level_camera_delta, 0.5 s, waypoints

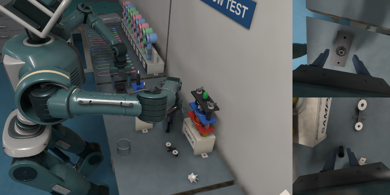R 119 745 842, 0 100 0, -70 0 -71, 36. L -120 745 1165, -1 100 5, 97 0 24, 74. Base. Camera 790, 2 58 81, 100 -3 0

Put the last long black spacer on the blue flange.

R500502500500500500464 L500500500 B500500500
